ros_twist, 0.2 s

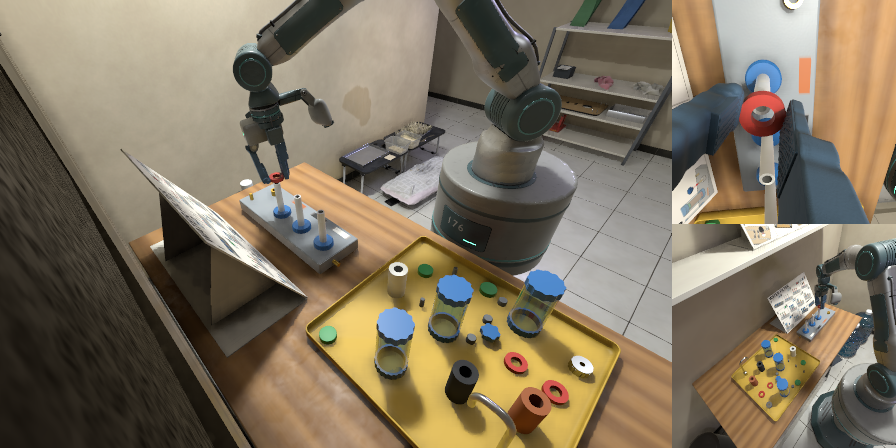R 525 -313 157, -9 2 -100, -96 26 9, 33. Base. Camera 857 328 569, -47 -61 -64, -77 63 -4

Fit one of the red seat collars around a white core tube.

twist: {linear: {x: 0.006, y: 0.001, z: -0.011}, angular: {x: 0.02, y: 0.05, z: 0.00}}
gripper: {position: 0.000}
cmd_vel: {linear: {x: 0.000, y: 0.000}, angular: {z: 0.00}}
